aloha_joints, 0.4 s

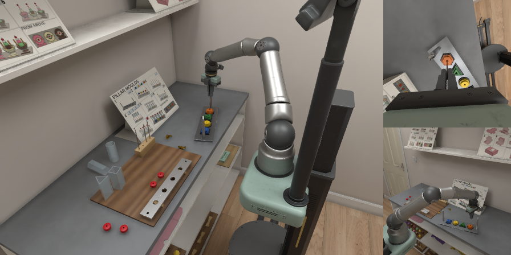R joints 69 46 44 82 -32 64 -95, 494 -394 962, 4 1 -100, -96 26 -3, 4. Torso joints 509. Camera -29 874 1671, 38 -73 -57, -90 -43 -5
[1.199, 0.804, 0.775, 1.426, -0.562, 1.119, -1.653, 0.04, 0.509]

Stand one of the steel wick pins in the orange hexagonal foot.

[1.200, 0.804, 0.774, 1.428, -0.562, 1.116, -1.653, 0.20, 0.508]
